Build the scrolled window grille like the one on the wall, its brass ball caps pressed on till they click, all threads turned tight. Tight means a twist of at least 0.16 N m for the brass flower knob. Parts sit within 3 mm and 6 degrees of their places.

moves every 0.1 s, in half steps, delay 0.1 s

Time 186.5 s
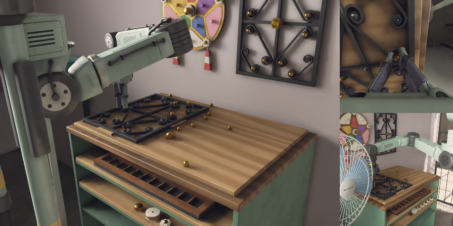C521 R451610557503600500436502576013e501537484

hold
R501506498
hold
R500506500
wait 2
R502506501
R503506503
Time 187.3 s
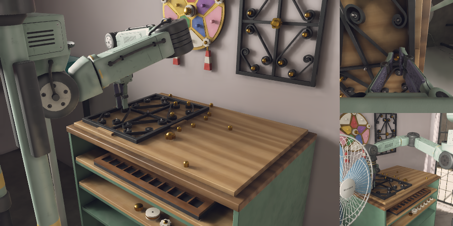C521 R451610557503600500436501577013e501537483

hold
R502506505
R505506504
R507506505
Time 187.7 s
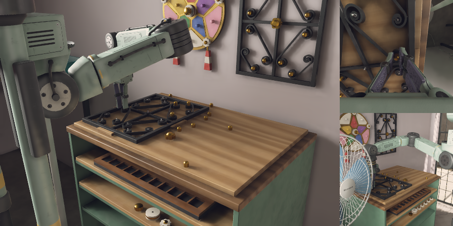C521 R452610557502600500436502576013e501537484

R508506507
R510506508
R510506508503502499500
R507506505
